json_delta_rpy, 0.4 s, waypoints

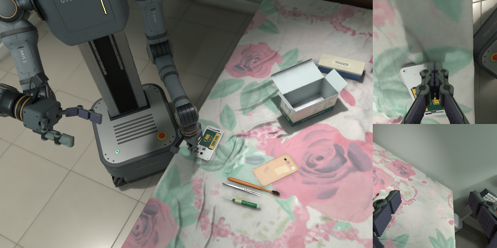R 634 -60 560, 63 76 -13, 71 -50 50, 106. L 462 201 31, 0 1 -100, -83 -56 -1, 0. Camera 1153 73 1204, -57 10 -82, 32 94 -11

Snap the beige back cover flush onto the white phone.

{"right": {"position": {"x": -0.1, "y": 0.0, "z": 0.0}}, "left": {"position": {"x": 0.1, "y": 0.1, "z": -5.7}, "rotation": {"roll": -0.3, "pitch": -0.2, "yaw": 40.9}, "grip": 0.01}}
